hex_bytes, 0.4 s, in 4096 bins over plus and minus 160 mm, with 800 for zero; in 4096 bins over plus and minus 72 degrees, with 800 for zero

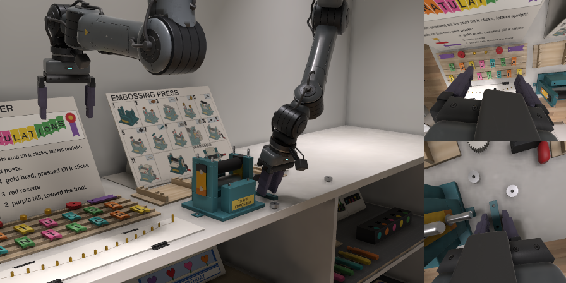R 152 388 1273, -23 94 26, 75 0 66, 32. L -337 160 1120, -7 99 7, 88 3 46, 94. Base. Camera 413, 0 20 98, 100 -1 0

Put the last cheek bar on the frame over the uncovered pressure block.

7E27FA846800800800FFF800800800800800800000800800800
